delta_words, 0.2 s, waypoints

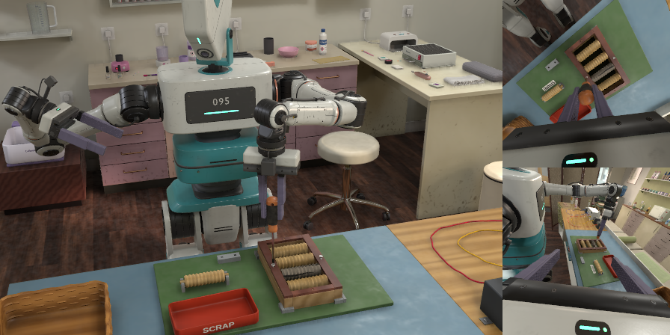R -385 575 1433, 91 40 -13, -11 -7 -99, 128. L 34 714 1279, 0 100 0, 97 0 -24, 30. Base. Camera 927, -1 42 91, 100 3 0

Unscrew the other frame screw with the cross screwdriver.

R up 1 near 1 tipaway 0 L right 1 up 1 near 1 cw 27 close 30 B500500500
